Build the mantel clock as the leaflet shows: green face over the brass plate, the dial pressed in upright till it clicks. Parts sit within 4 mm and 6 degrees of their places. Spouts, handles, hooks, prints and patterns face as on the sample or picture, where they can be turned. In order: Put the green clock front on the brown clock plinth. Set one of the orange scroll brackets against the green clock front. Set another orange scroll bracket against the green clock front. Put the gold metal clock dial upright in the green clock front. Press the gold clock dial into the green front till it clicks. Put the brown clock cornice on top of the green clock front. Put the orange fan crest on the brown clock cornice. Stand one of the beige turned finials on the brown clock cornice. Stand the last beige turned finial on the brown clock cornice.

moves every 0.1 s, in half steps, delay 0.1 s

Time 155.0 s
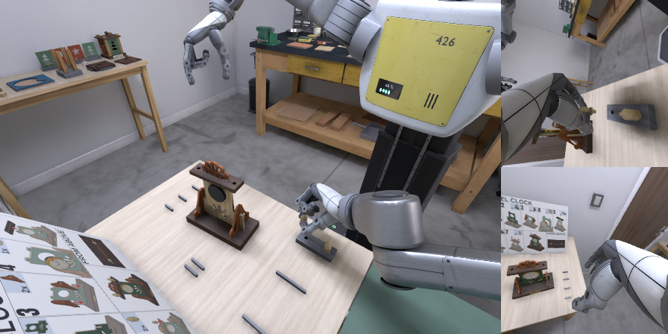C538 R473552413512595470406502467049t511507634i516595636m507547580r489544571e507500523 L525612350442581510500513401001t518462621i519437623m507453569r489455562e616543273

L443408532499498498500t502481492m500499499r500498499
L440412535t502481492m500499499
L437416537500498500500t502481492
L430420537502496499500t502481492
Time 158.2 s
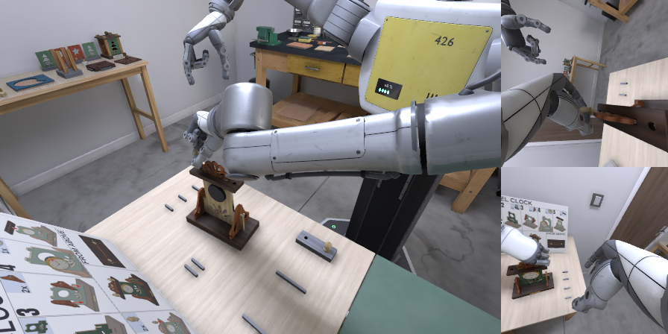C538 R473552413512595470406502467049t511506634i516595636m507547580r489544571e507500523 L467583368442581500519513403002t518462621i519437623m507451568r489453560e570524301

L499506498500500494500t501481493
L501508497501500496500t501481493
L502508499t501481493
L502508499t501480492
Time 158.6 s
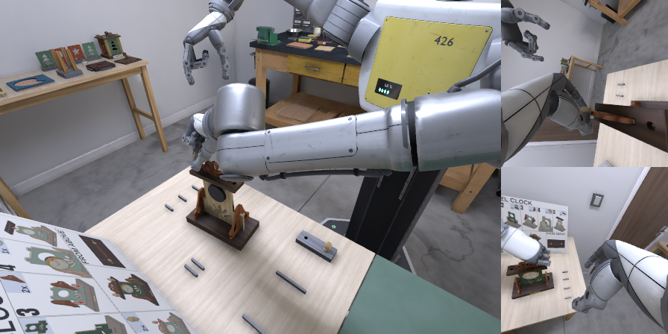C538 R473552413512595470406502467049t511506634i516595636m507547580r489544571e507500523 L466585368446584499519512403002t518462621i519437623m507451568r489453560e569525303

L504508501t501480492
L504506501t501481492
L504506501t501481493
L502506499t501481493
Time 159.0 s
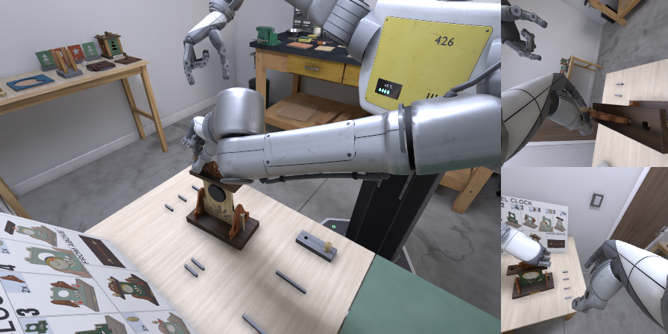C538 R473552413512595470406502467049t511506634i516595636m507547580r489544571e507500523 L466587368446584499519512403002t518462621i519437623m507451568r489453560e569526303

Lt501481493
Lt501481493
Lt501481493
Lt501481493
Rt501502499i501498499 Lt500490497i502510495
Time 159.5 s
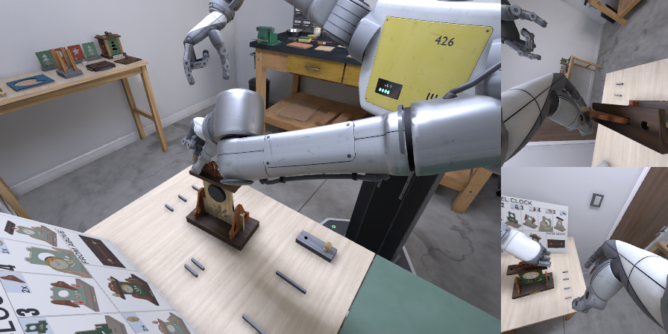C538 R473552413512595470406502467049t511506634i516595636m507547580r489544571e507500522 L466587368446584499519512403002t518462621i519437623m507451568r489453560e569526303

R504500499t501505495i500494495 L504502499t500501500i500501500
R503496497501498502500t502508492i500492492 L504500499i500499500
R502488493503494501500t502509490i500491490 L504498499
R501476485504488505500t502510493i501491493 L503494501t500500499
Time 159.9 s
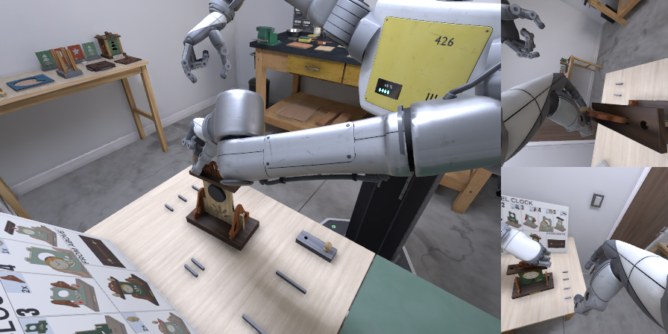C538 R472552413512595471406501466035t514515626i516586627m507547580r489544571e506500522 L466587367446584499519512403005t517464621i519435623m507451568r489453560e569526303

R500466477505482509500t502510496i501490496 Lt500501500i500499500
R501462466506476513500i501490499 L504492501t499505500i499495500m500500501
R498462458508470516500t501505499i501494499e479476463 L508490499t499508501i499491500m500501506r500502505
R499466454510466518500i500497500 L514482497i499493500r500503507
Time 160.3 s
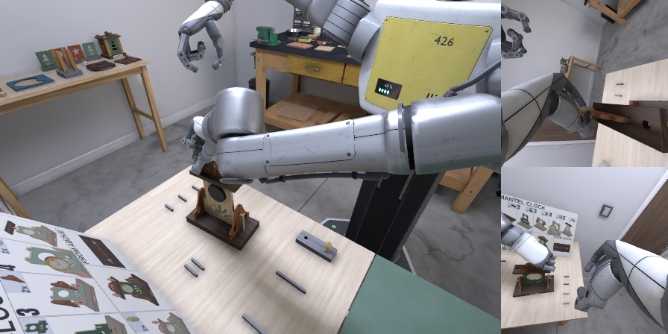C538 R471545406508597478413496450020t515525622i517574624m507547580r489544571e503497517 L466586368446584499519512403011t517468621i518430623m507452569r489454561e569525302

R499474449510466518500t500503500i500499500 L518474498t500503501i500497500m500500506r500503507
R501490447510468518500t499498500i500496499 L528464495m499500506r500501506
R501504442508468518500t500506498i502489496m500500498r500500498 L542458492500502500500m499501506
R500518439509468520500t500502500i500500501m500500501r500500501 L557454480r500500503
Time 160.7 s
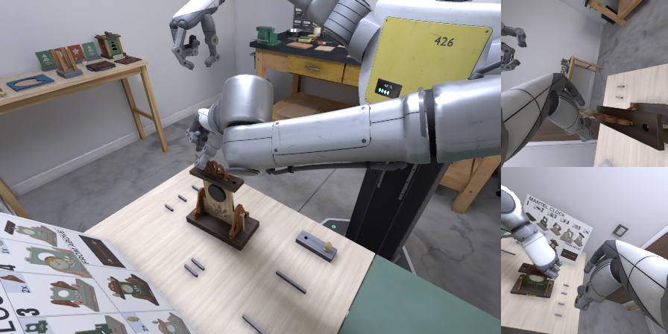C538 R470543396500599486428491431016t516526622i518569622m507547580r489544570e497492507 L471580367446584500519512402015t516471622i518427623m506453578r489456570e573519299

R503534435511468519500t500507499i500497499m500500499r500500499 L572454471501504497500
R504552433511470519500t500500501i499506502m500500501r500500501e464490426 L587460464501504497500m500500501
R504568433510472518500e464494421 L598468458501506497500
R503582435510474518500r500500501 L604482458501506497500
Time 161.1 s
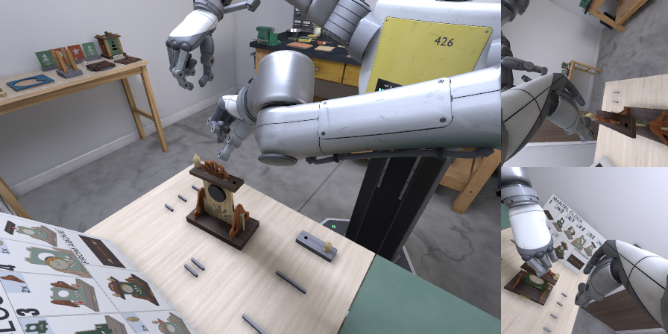C538 R470553382489599494447489416013t516530622i518572623m507547580r489544571e490490493 L488572360446584501516512402015t516471622i518427623m506453580r489457571e587511289

R504590439512476515500 L606496459501506497500
R504590446509480514500t500499500 L605514461501506497500
R503584453508484512500 L604530464501506496500
R503566465505488509500 L600546465499506496500
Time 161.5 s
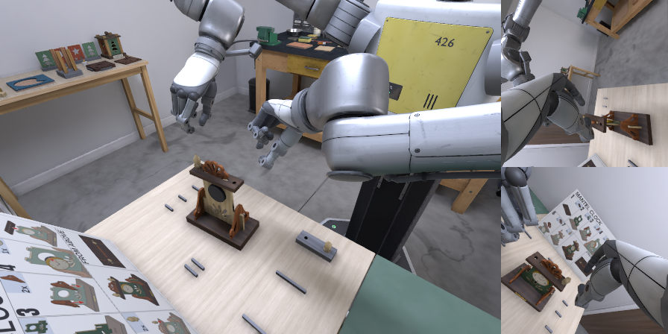C538 R469572371480598499461491408015t516529622i518573624m507547580r489544571e483494476 L509574352447585504513512402015t516471622i518427623m506453580r489457571e605511279

R505544477502492506500 L594558467499506498500
R505524490501496504500 L589568469501506497500
L583574471501506497500
L579580471501506497500
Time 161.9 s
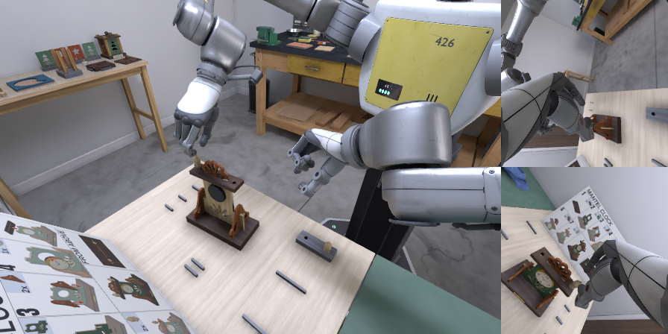C538 R470578368478597500465492407015t516529622i518573624m507547580r489544571e481496471 L527587346448585506509512401015t516471622i518427623m506453580r489457571e621520272

L573584473
L567588475499504498500
L563588474499504496500
L553582477
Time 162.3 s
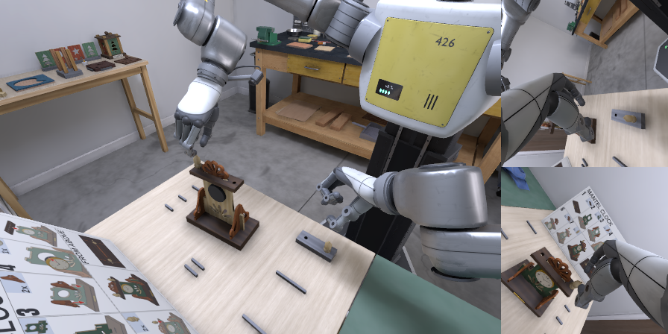C538 R470578368478597500465492407015t516529622i518573624m507547580r489544571e481496471 L541605340449586508506512401015t516471622i518427623m506453580r489457571e634533270

L540572482499502498500
L524556490
L511534494
R501500502 L502516499
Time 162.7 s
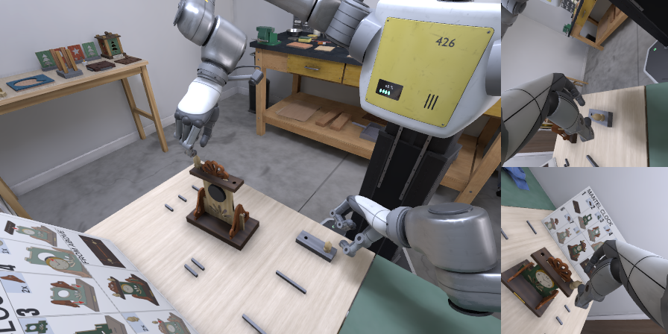C538 R470578368478597500465492407015t516529622i518573624m507547580r489544571e481496471 L547617337450586508505512401015t516471622i518427623m506453580r489457571e639542270

hold
hold
hold
hold
hold
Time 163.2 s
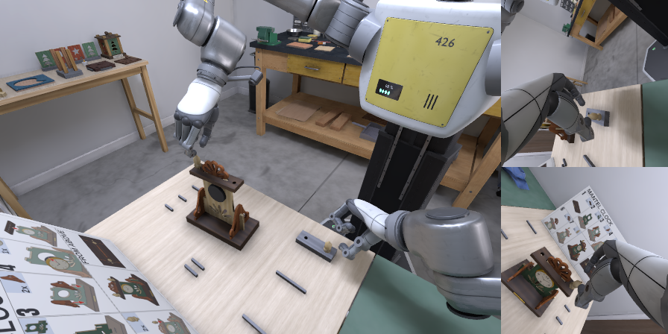C538 R470578368478597500465492407015t516529622i518573624m507547580r489544571e481496471 L547618337450586508505512401015t516471622i518427623m506453580r489457571e639542270

L501500502
R501498504 L499500504
hold
hold
hold
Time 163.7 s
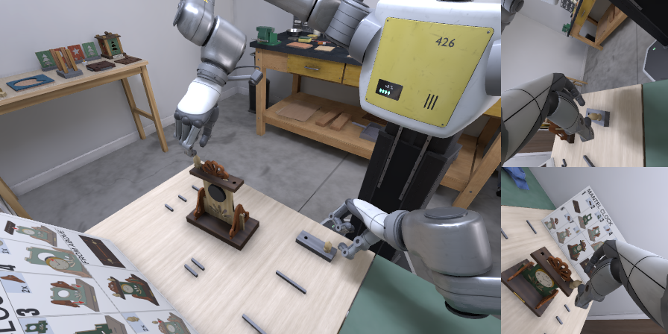C538 R469578368478597500465492407015t516529622i518573624m507547580r489544571e481496471 L546618337450586508505512401015t516471622i518427623m506453580r489457571e638542270

L500500500
L498504501
L494512502
L491518505
L489522506502500499500
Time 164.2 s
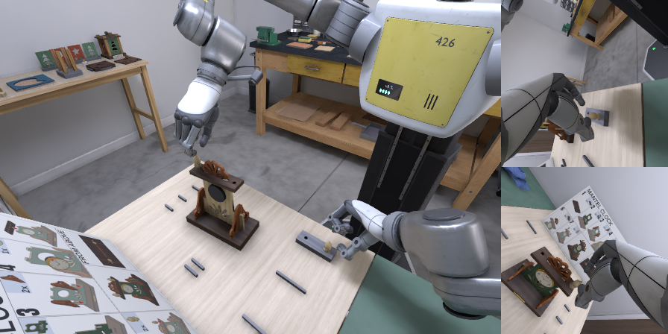C538 R469578368478597500465492407015t516529622i518573624m507547580r489544571e481496471 L545620337450586508505512401015t516471622i518427623m506453580r489457571e637544270

L489522504
L491518503
L492514503
L494512502
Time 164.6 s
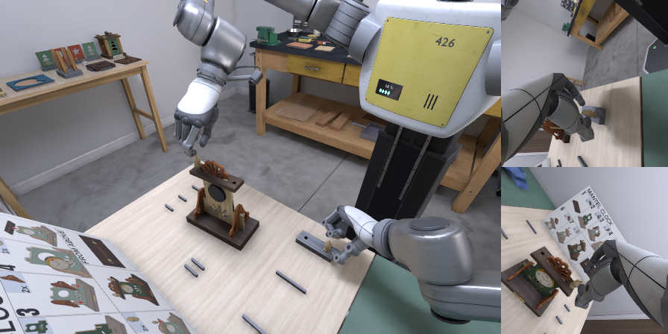C538 R469578368478597500465492407015t516529622i518573624m507547580r489544571e481496471 L543624338450586509505513401015t516471622i518427623m506453580r489457571e634548271

L494510502
L497506503
hold
L501500502
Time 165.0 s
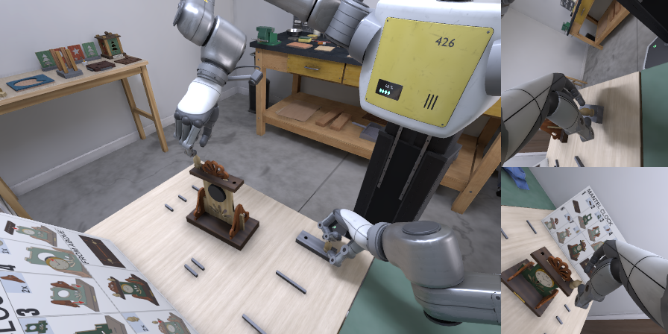C538 R469578368478597500465492407015t516529622i518573624m507547580r489544571e481496471 L542627338450586509505513401015t516471622i518427623m506453580r489457571e633550271

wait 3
L501500502t501496500i500503500
Lt501495500i500505500
Lt501495500
L502498499t501495500i501505500
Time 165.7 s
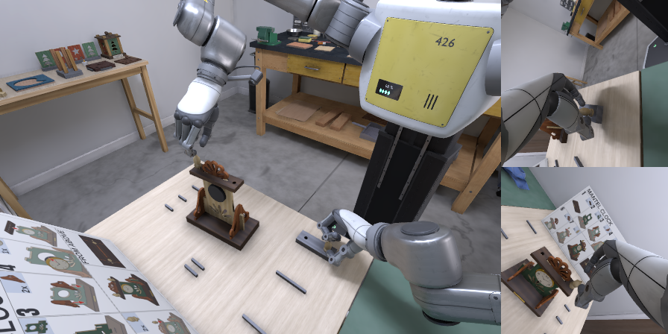C538 R469578368478597500465492407015t516529622i518573624m507547580r489544571e481496471 L542627338450586509505513401010t517468622i518430624m506453580r489457571e633550271

Lt501495500i501505500
L503498501t501495500i501505500
Lt501495500i500505500
Lt500496498i500504498
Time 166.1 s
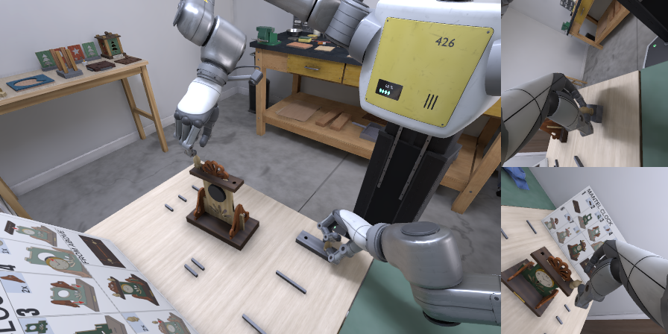C538 R469578368478597500465492407015t516529622i518573624m507547580r489544571e481496471 L542627338450586509505513401003t517463623i519434624m506453580r489457571e633550271

Lt501488495i502512494m500500497r500500497
Lt502481491i504518489
Lt502480491i504519489m500500496r500500497
R501500502 L503494501t502480492m500500497r500500497
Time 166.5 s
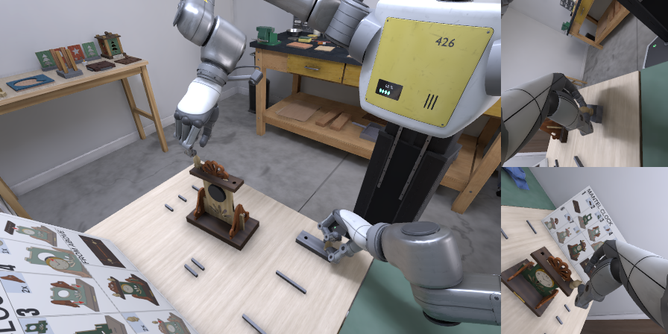C538 R469578368478598500465492407015t516529622i518573624m507547580r489544571e481496471 L542627338450586509505513401000t518461621i525437623m506453577r489457569e633550271

R500504500 L501490502t502481493m501500497r500500497
R498510501e498500488 L498482505t502480492i503517491m500500497r500500497
R496516501 L492474507t502480492m500500497r500499497
R495520504 L479462512500502500500t502480492i502517491m500500497r500499497
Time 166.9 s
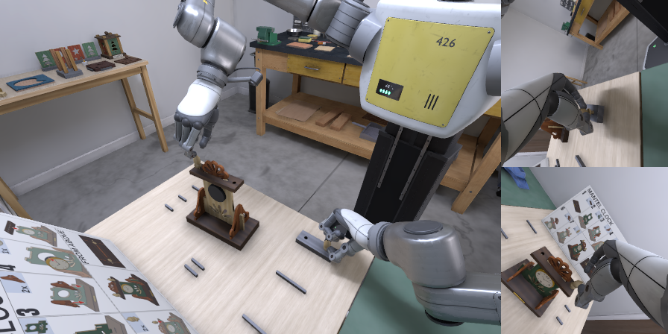C538 R469580367478597500465492407015t516529622i518573624m507547580r489544571e481496470 L542625338450586509505513401000t519455619i523444620m507453573r489457565e633548271

R495524504 L465450514500504500500t501486494i498512494m500500497r500499497
R496522501498502501500 L448438520500506500500t499505503i494494504m500500509r500501508
R497516499 L447442518500506500500t500501503i497498504
R500506500 L470466510t500499502i498500503
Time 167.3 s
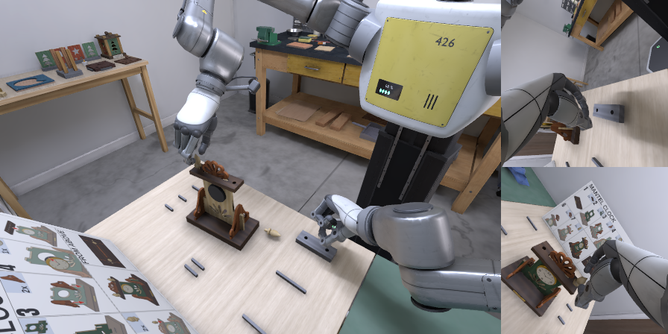C538 R468584368478597499464491407015t516529622i518573624m507547580r489544571e480498469 L533614341451586510502513401000t519456621i520442622m507454576r489457567e623541271

Li500503501m500499502
Lt500496498i500504498
L504498501t501496498i501504498m500500496r500500497
hold
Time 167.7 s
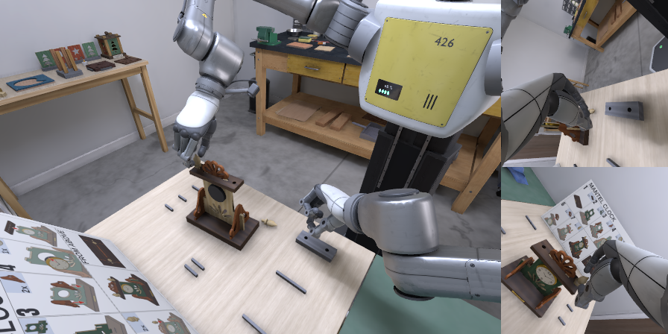C538 R468585368478597499464491407015t516529622i518573624m507547580r489544571e480499469 L531612342451586511501513401000t519455622i519442624m507453580r489457571e622540271

Lt500496499r500500497
Lm500500497r500500497
Lr500499497
Lt500497499i500503499
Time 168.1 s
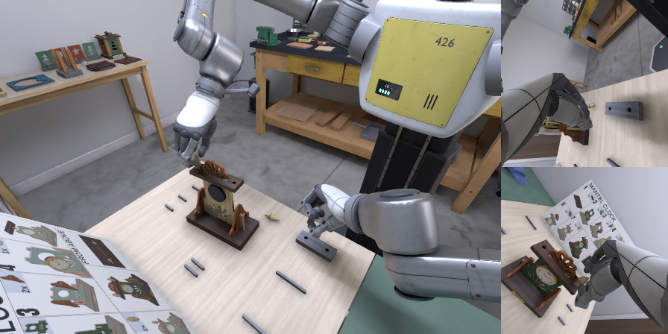C538 R467585368478597499464491407015t516529622i518573624m507547580r489544571e480499469 L531612342451586511501513401000t519455622i520442624m507453575r489457567e622540271

hold
hold
hold
hold
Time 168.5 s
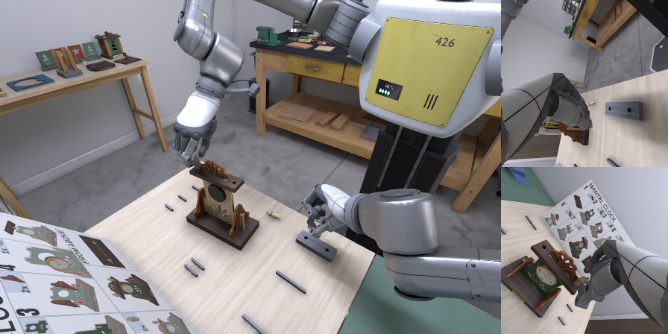C538 R468585368478597499464491407015t516529622i518573624m507547580r489544571e480499469 L531612342451586511501513401000t519455622i519442624m507453574r489456566e622540271

L500502506501504502500t500498499i500502499
L498506511499508504500t500504499i500497499m500500501r500500501
L493512522499512511500t498512500i499489500m500500502r500501504
L489518529501518515500t497517500i498484500m500501504r500501506
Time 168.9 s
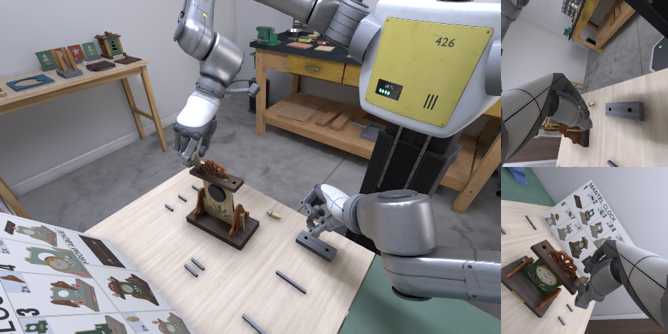C538 R468585368478597499464491407015t516529622i518573624m507547580r489544571e480499469 L530613343449585512497513401000t518457622i519441623m507453575r489456566e621543272

L486524534502526518500m500501504
L484524539503530520500t499507500m500499504r500500502
L482524540501530521500i500499500
L480524541500530519500
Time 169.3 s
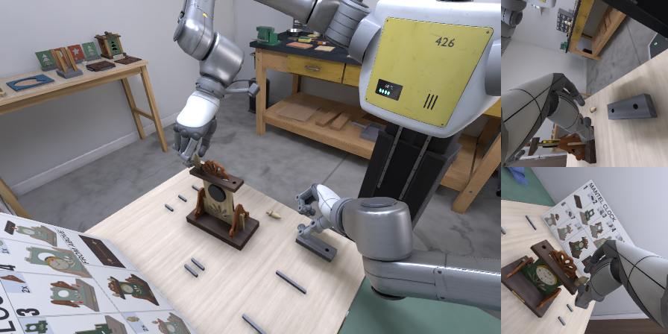C538 R468585368478597499464491407015t516529622i518573624m507547580r489544571e480499469 L526617351442578524478513403016t516472622i517426624m507453580r489457571e617556275

L482526540502532518500
L483524536503530516500i500501500
L483524531502524512500
L485520524501518508500
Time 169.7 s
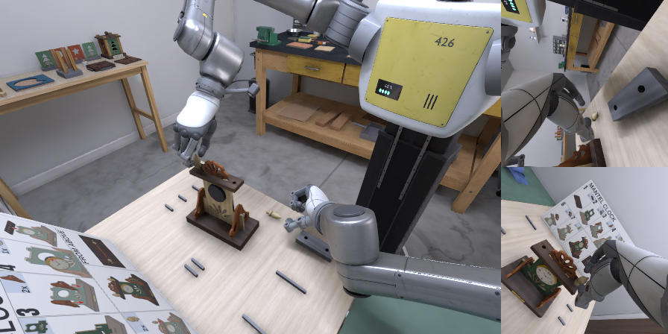C538 R467585368478597499464491407015t516529622i518573624m507547580r489544571e480499469 L522622359440570538456510411016t516472622i518427624m507453580r489457571e610565280

L489516518500512506500
L493508511
L498504505
hold
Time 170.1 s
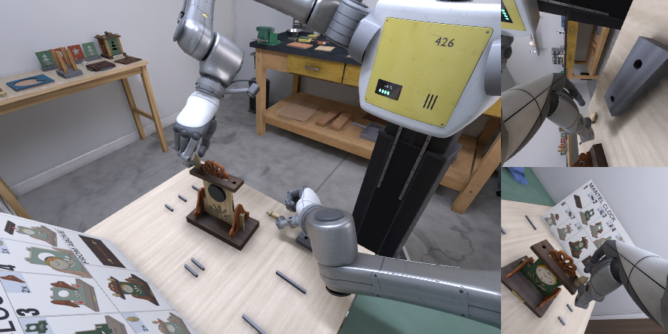C538 R467585368478597499464491407015t516529622i518573624m507547580r489544571e480499469 L520625363440568543449509415016t516472622i518427624m507453580r489457571e606568283

hold
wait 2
L501500502
L498504505
L494508506
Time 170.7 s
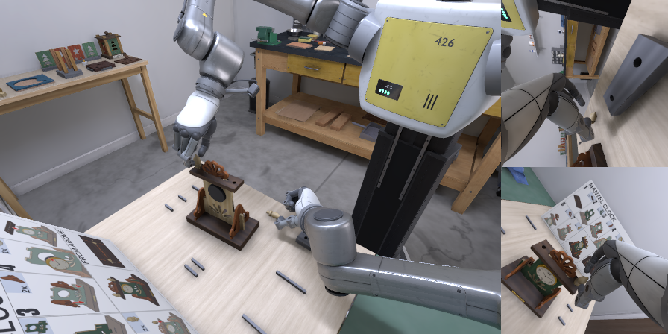C538 R468585368478597499464491407015t516529622i518573624m507547580r489544571e480499469 L519626363440568542449509414016t516472622i518427624m507453580r489457571e606569283

L491512510
L489516512
L487518513503500501500
L489514510
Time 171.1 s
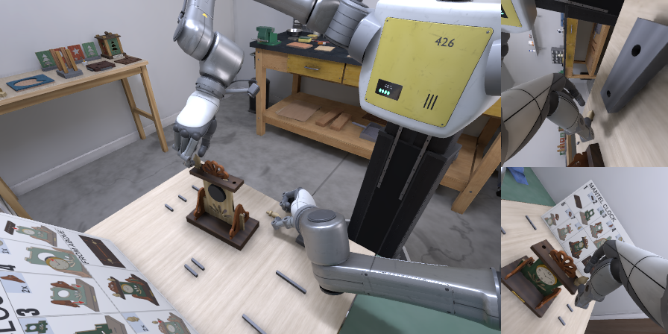C538 R467585368478597499464491407015t516529622i518573624m507547580r489544571e480499469 L517629365440568543449509414016t516472622i518427624m507453580r489457571e603572285

L491510510
L494508506498500501500
L496508506
L497504503
